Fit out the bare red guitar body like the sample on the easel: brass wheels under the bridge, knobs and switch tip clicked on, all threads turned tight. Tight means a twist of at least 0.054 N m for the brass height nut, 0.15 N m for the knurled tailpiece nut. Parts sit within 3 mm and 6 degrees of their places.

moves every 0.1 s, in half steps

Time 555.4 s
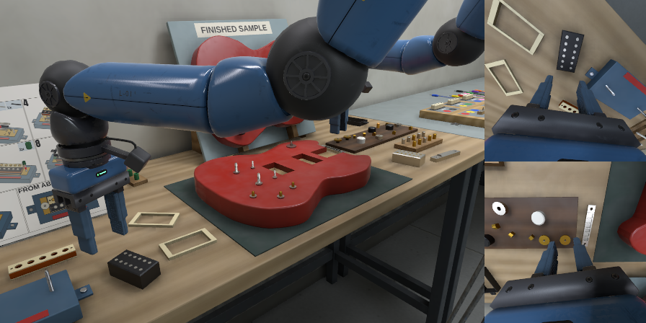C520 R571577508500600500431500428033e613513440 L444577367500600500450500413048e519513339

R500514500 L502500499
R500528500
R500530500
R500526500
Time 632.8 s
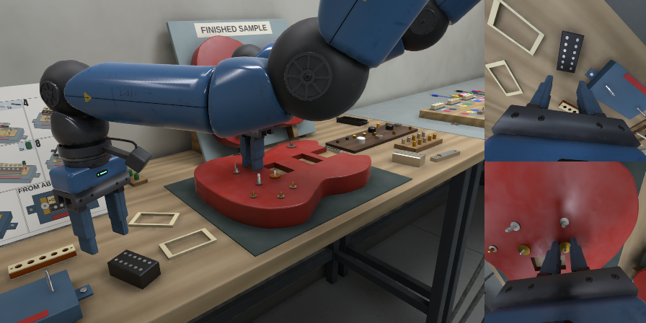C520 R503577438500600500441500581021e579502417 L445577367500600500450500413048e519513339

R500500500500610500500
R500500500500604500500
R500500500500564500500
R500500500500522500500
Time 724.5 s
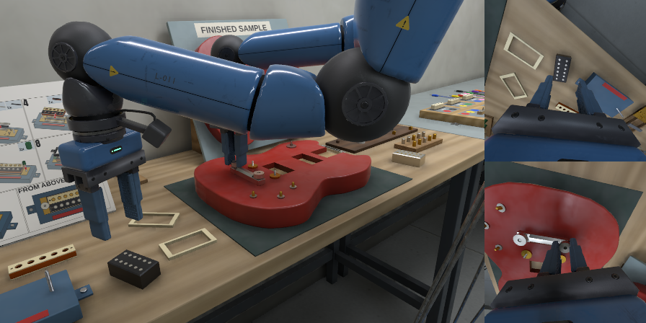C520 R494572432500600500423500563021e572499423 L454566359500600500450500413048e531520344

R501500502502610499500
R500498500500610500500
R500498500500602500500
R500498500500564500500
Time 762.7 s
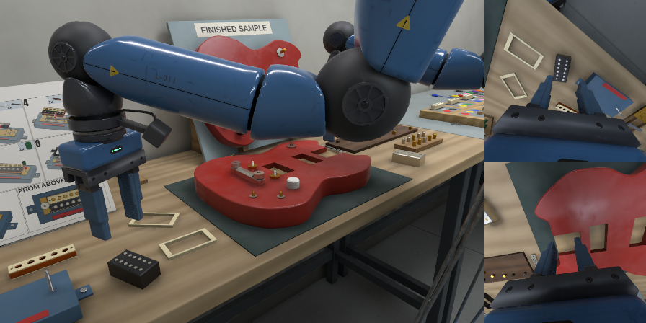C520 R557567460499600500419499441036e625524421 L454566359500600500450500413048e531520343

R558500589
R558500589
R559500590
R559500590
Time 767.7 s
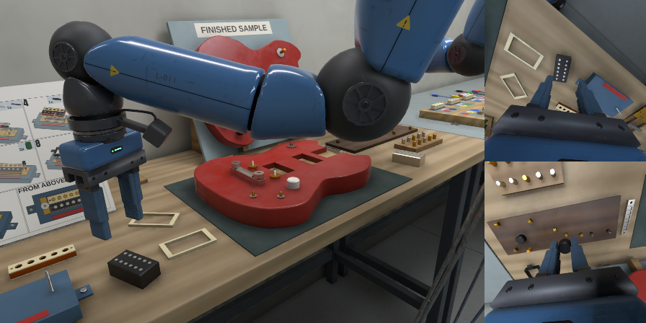C520 R595566518500600501419500441024e624519446 L454566359500600500450500413048e531520344

R438500405
R438502405
R439502406
R439502406
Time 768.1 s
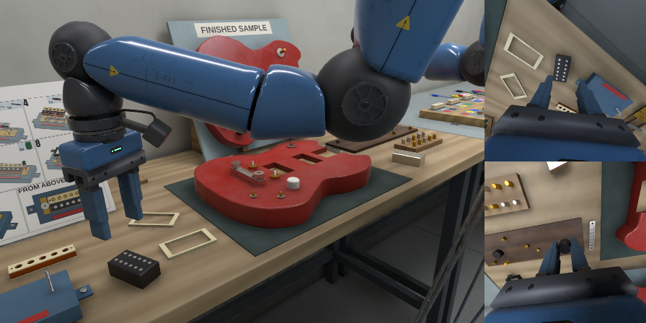C520 R583566501500600501419500441024e625523433 L454566359500600500450500413048e531520344

R437500407
R437500407
R439502406
R439502406
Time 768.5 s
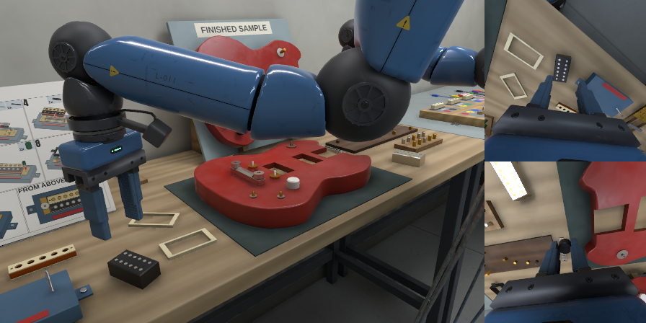C520 R568566478500600501419500441024e626524425 L454566359500600500450500413048e531520344

R437500407
R437500407
R437500407
R437500407
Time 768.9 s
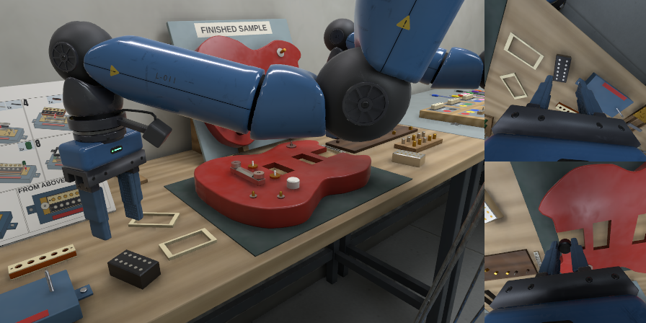C520 R556566460500600501419500441024e625524421 L454566359500600500450500413048e531520344

R437500407
R436502406
R436502406
R437500407
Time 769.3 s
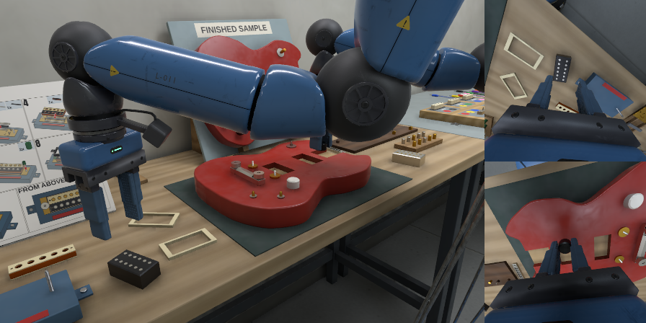C520 R541566437500600500419500441024e619524420 L454566359500600500450500413048e531520344

R437500407
R436500406
R436500406500500500500
R437500407
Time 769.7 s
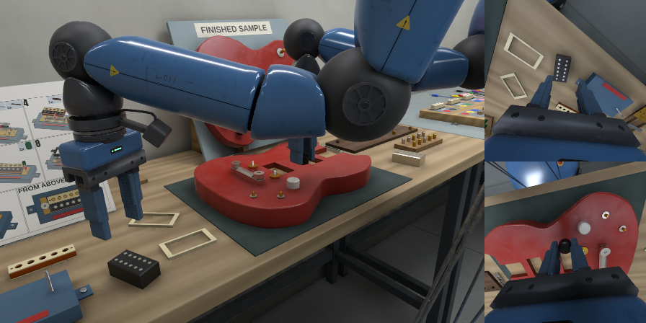C520 R529566419500600501419500441024e608521416 L454566359500600500450500413048e531520344

R439498411
R446498418
R461500440
R476500463
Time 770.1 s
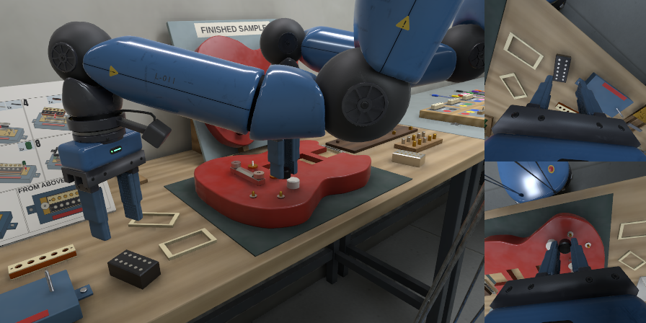C520 R517566401500600501419500441024e597516411 L454566359500600500450500413048e532520344

R488498482
R495498492
hold
hold
R500500500
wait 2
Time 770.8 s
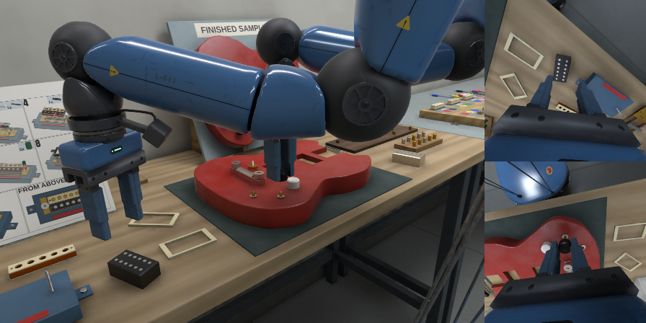C520 R516566399500600500419500441024e595515410 L454566359500600500450500413048e531520344

hold
hold
R500516500
R500530500
R500530500
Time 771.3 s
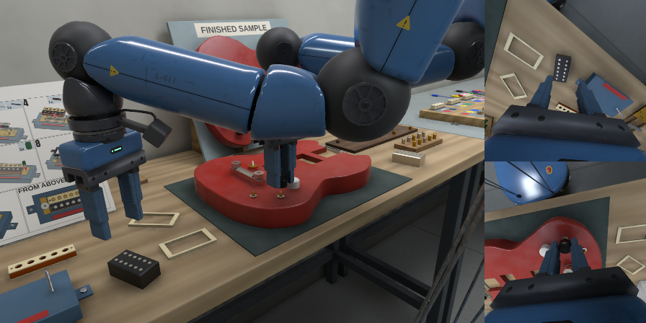C520 R516570399500600500419500441024e595515410 L454566359500600500450500413048e531520344

R500524500
R500520500
R502514499
R502508499
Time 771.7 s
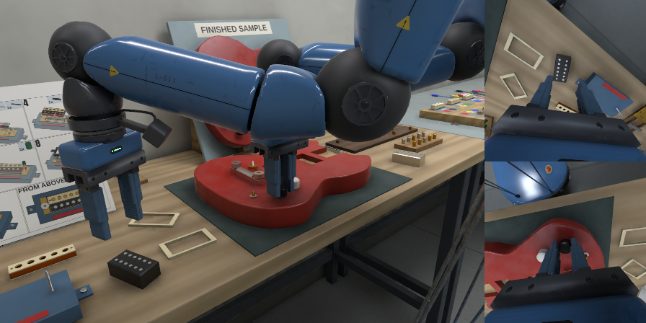C520 R516574399500600500419500441024e595516410 L454566359500600500450500413048e531520344

R500504500
R500502500
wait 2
R500506500
R500510500
hold
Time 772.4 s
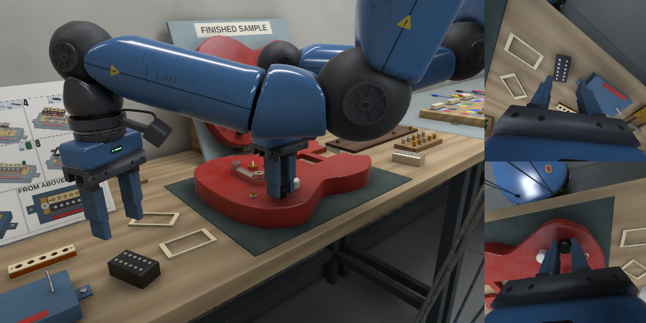C520 R515575399499600500419500441024e595515410 L454566359500600500450500413048e531520344

hold
hold
R500514500
R500516500
hold
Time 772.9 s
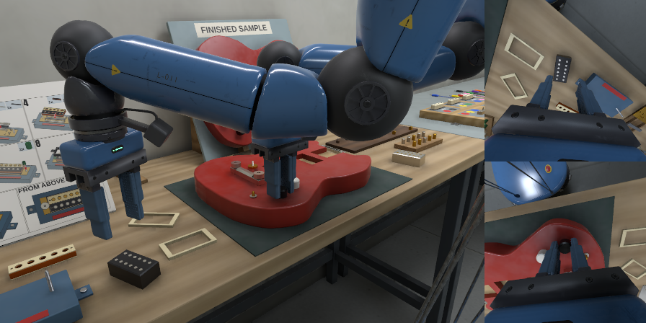C520 R516575399499600500419500441024e595515410 L455566359500600500450500413048e531520344

hold
R500514500
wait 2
R500510500
R500506500
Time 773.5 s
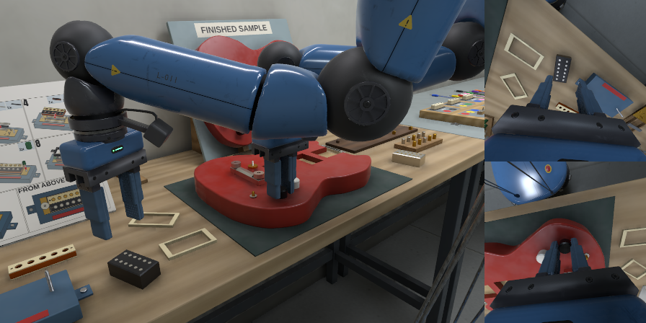C520 R516575399499600500419500441024e595515410 L455566359500600500450500413048e532520344

R500500500
R500498500
R500496500
hold
hold
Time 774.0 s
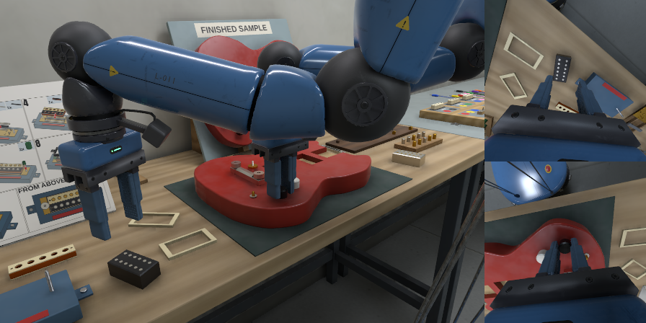C520 R516575399499600500419499441024e595516410 L454566359500600500450500413048e531520343

R500496500499500498510
R500496500499500498509
hold
hold
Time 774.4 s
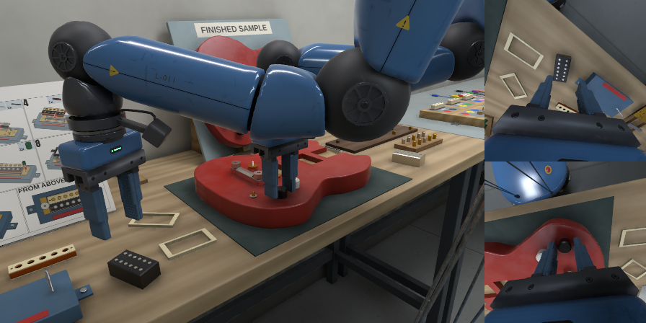C520 R515575399500600500419499441034e595516410 L454566359500600500450500413048e531520344

hold
hold
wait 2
R502486499
R503472501
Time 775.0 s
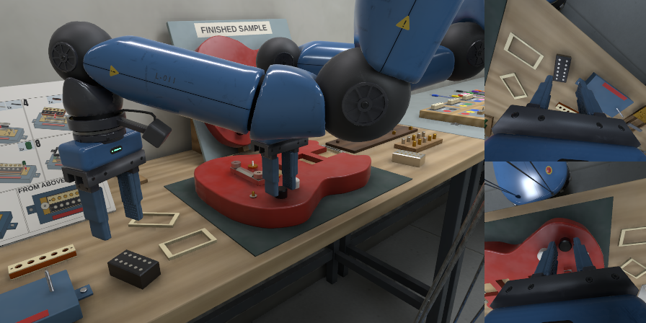C520 R516573399500600500419500441033e595516410 L454566359500600500450500413048e531520344

R509468511
R519470526500500500503
R535482546
R550494565
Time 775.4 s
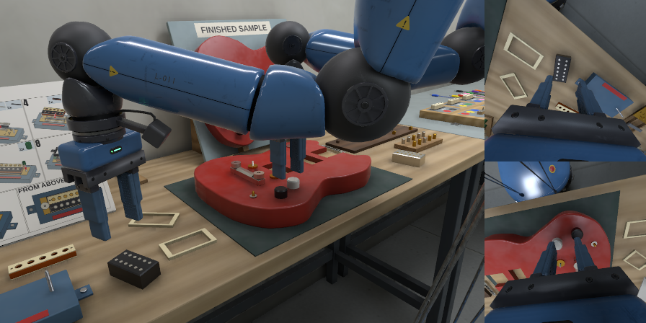C520 R520568405500600500419499441036e599518412 L454566359500600500450500413048e531520344

R560500578
R564502583
R566502586
R566500586
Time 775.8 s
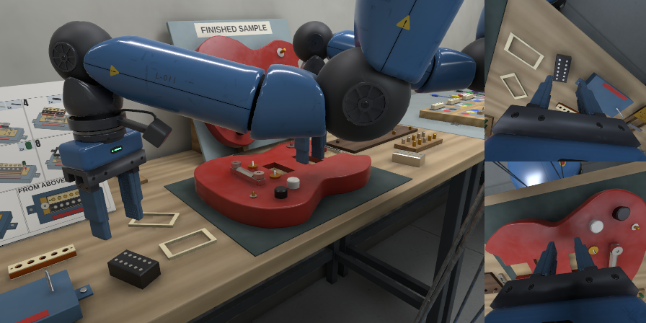C520 R535568425499600499419499441036e612522417 L454566359500600500450500413048e531520344

R565500584
R565500584
R566500586
R564500587
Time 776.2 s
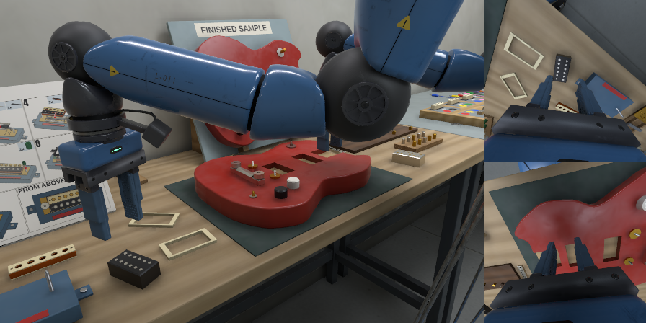C520 R550568444499600499419499441036e623524419 L454566359500600500450500413048e531520344

R564500587
R566500586
R566500586
R564500587
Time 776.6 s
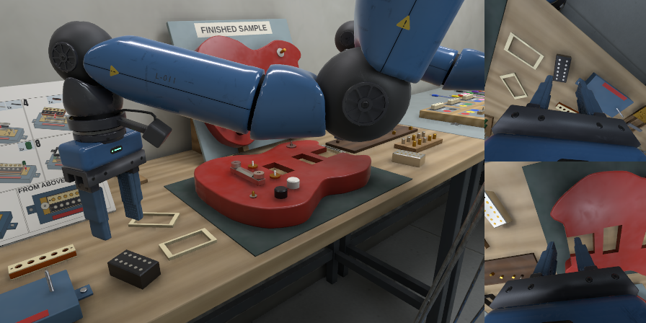C520 R565567463499600499419499441036e629525419 L454566359500600500450500413048e531520344

R564500587
R564500587
R564500587
R564500587
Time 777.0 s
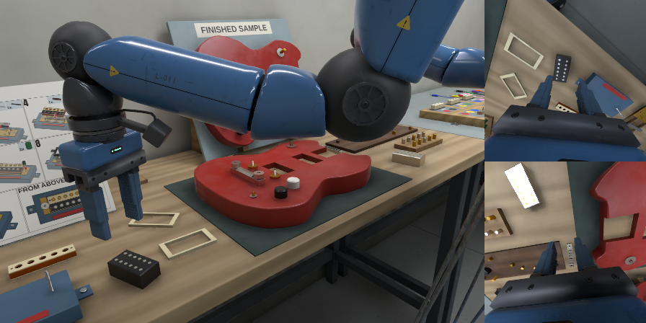C520 R579568482499600499419499441036e630525422 L454566359500600500450500413048e531520343

R565500589
R564500590
R564500590
R565500589
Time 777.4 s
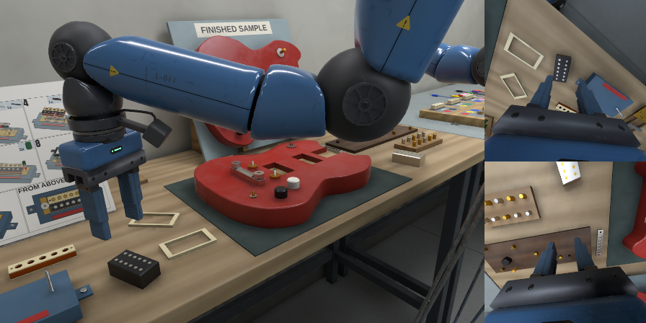C520 R593568501500600499419499441036e628524429 L454566359500600500450500413048e531520343

R564500587
R564500587
R565500589
R565498589
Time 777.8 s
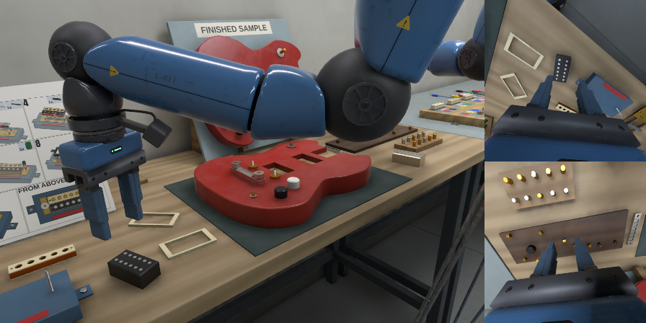C520 R606568517500600499419499441036e628521442 L454566359500600500450500413048e531520343

R564498587
R561502582
R553518570
R542534556
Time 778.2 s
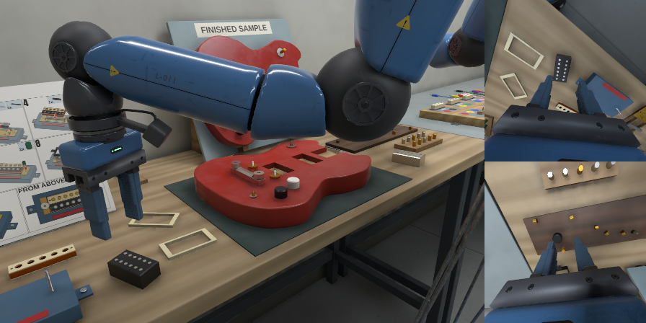C520 R621571536500600499419499441036e630515456 L454566359500600500450500413048e531520343

R525536534
R509530513
R499520503
R498510501
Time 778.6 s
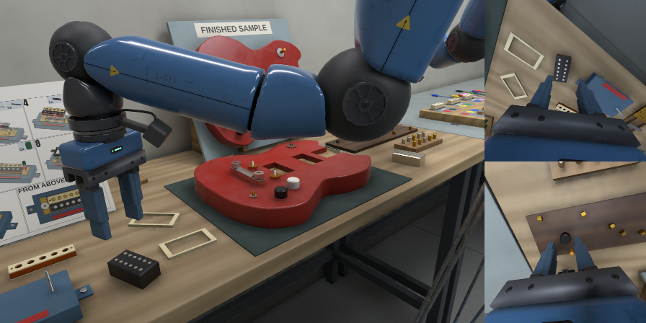C520 R623577540500600500419500441036e631513460 L454566359500600500450500413048e531520344

R499504498
hold
R500500500
hold
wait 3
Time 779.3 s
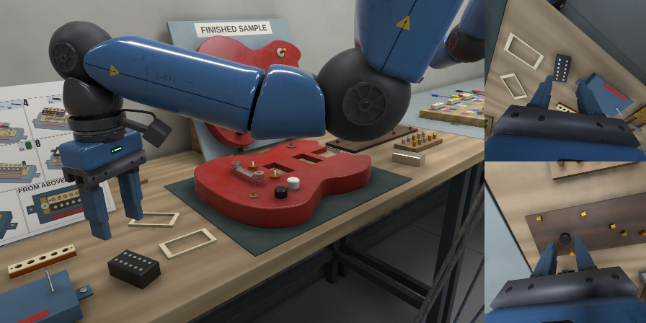C520 R623577539500600500419500441036e631513460 L454566359500600500450500413048e531520344

R500516500
R500534500
R500534500
R500526500
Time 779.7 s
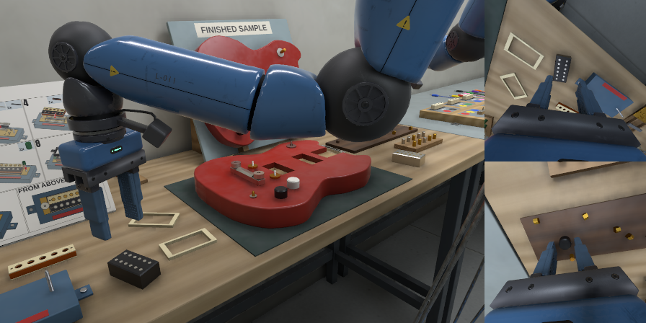C520 R623582539500600500419500441036e631513461 L454566359500600500450500413048e531520343

R500518500
R500510500
hold
hold
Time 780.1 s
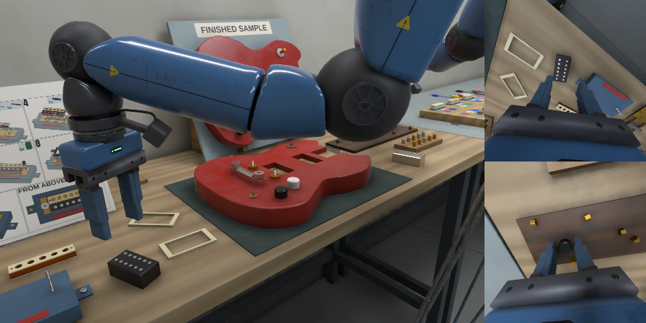C520 R623585540500600500419500441036e631513461 L454566359500600500450500413048e531520344

R502500499501500502479
hold
R500500500500500500500
hold
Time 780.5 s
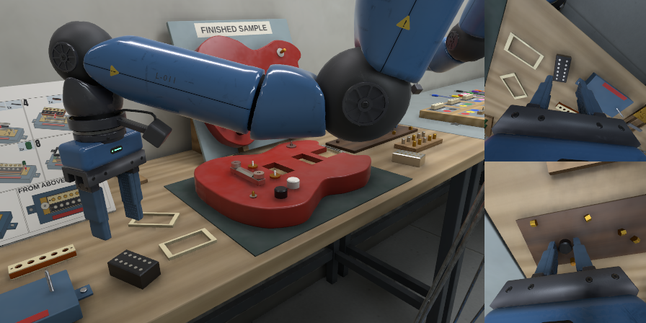C520 R623585539500600500419500441025e631513461 L454566359500600500450500413048e531520344

hold
hold
hold
hold
R500484500
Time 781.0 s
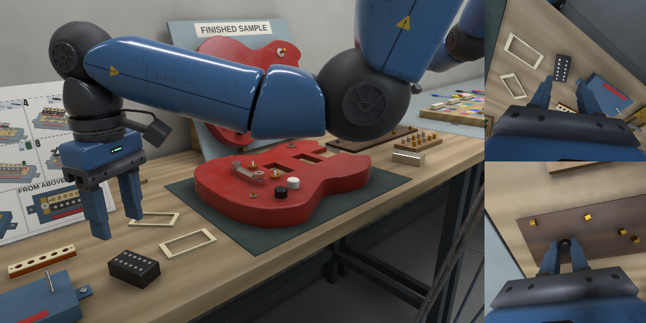C520 R623585539500600500419500441024e631513461 L454566359500600500450500413048e531520344

R499466498
R496448493
R488434486
R470432465
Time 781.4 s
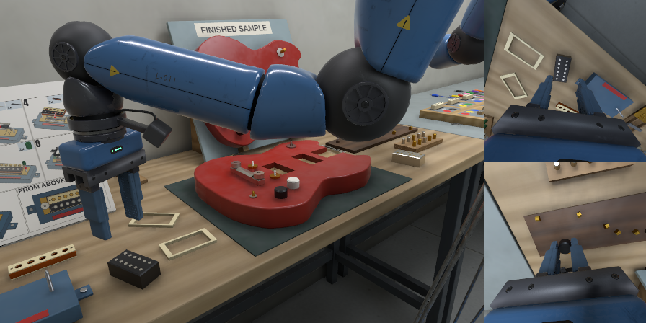C520 R621573537500600501419500441024e631514458 L454566359500600500450500413048e531520344

R452442441
R439466425
R430488419
R428500416
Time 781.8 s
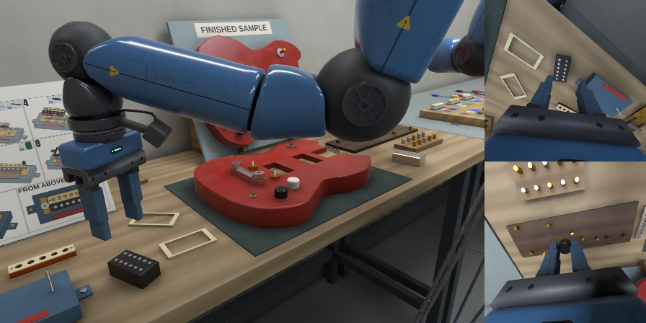C520 R609566523500600501419500441024e628519446 L454566359500600500450500413048e531520344

R428502416
R429502417
R429500417
R429500417
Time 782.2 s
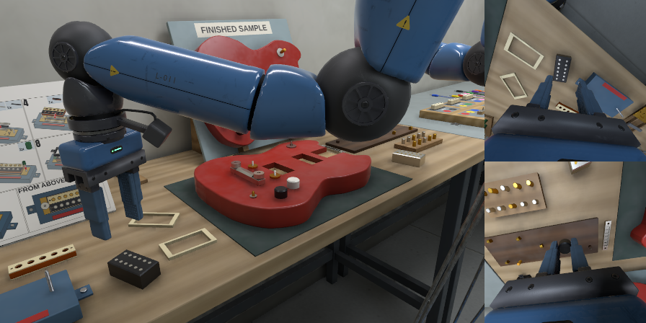C520 R591566503500600501419500441024e627523434 L454566359500600500450500413048e531520344

R428500416
R428500416
R429500417
R428502418
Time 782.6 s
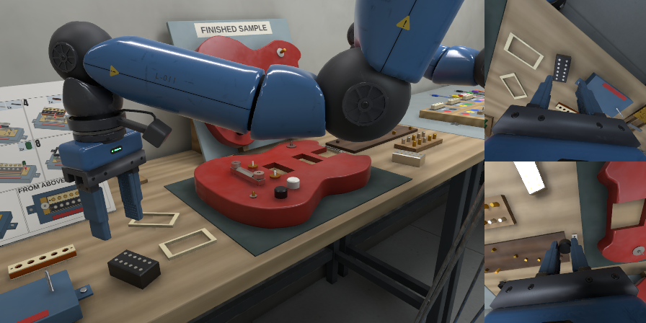C520 R575566485500600501419500441024e627524426 L454566359500600500450500413048e531520344

R426502417
R426500417
R429500417
R429500417
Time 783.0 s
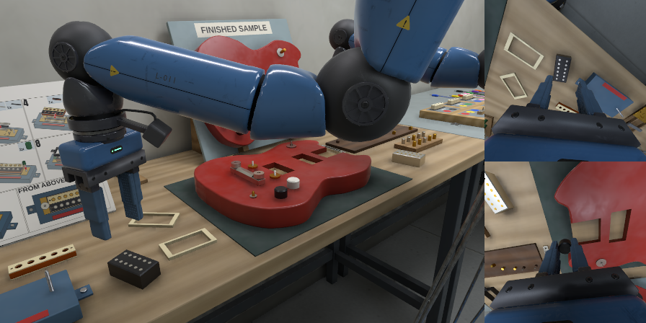C520 R561566469500600501419500441024e625524423 L454566359500600500450500413048e531520344

R428500418
R426500417
R426500417
R426500417
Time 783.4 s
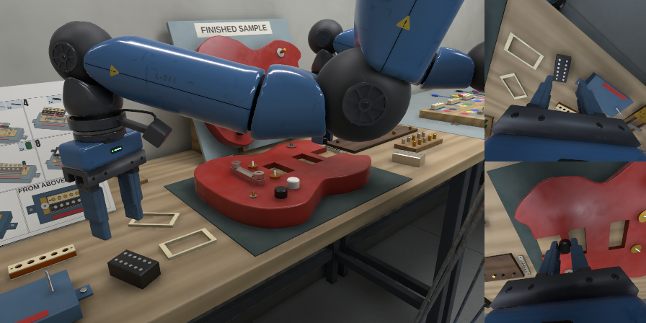C520 R546566450500600501419500441024e619523422 L454566359500600500450500413048e531520344

R426500417
R426500417
R428500418
R428500418
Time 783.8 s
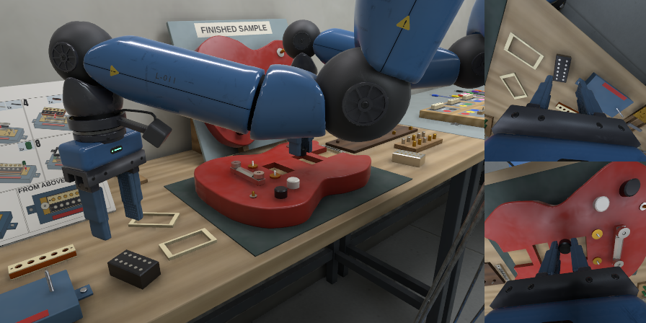C520 R528567430500600500419500441024e608521420 L454566359500600500450500413048e531520344

R426498417
R426498417
R428498418
R432498422
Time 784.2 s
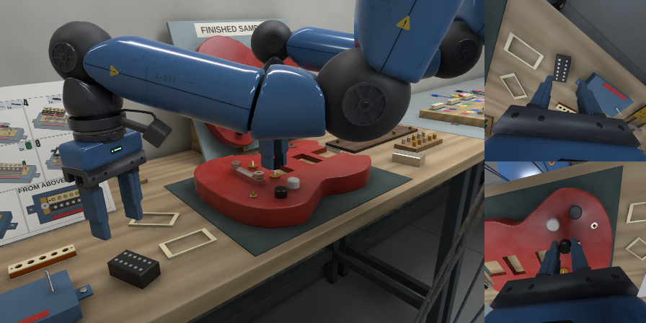C520 R514566414500600500419500441024e594515415 L454566359500600500450500413048e531520344

R439498428
R453500447
R472500468
R486498485
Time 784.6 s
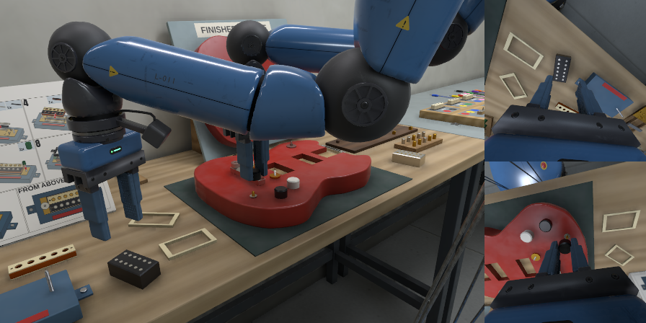C520 R503567401500600500419500441024e583509410 L454566359500600500450500413048e532520344

R494498494
R499498498500500500500
hold
hold
hold
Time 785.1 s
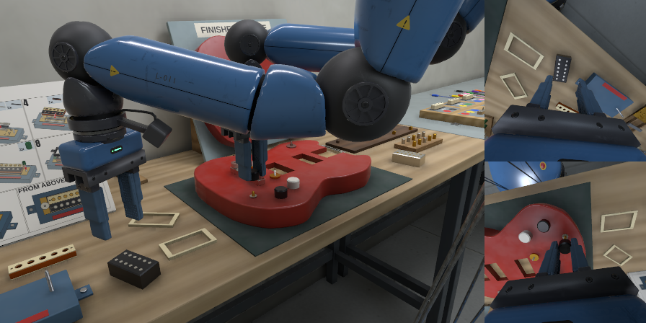C520 R503566401500600500419500441024e582508409 L454566359500600500450500413048e531520344

R500500500
hold
hold
R502516499
R502530499
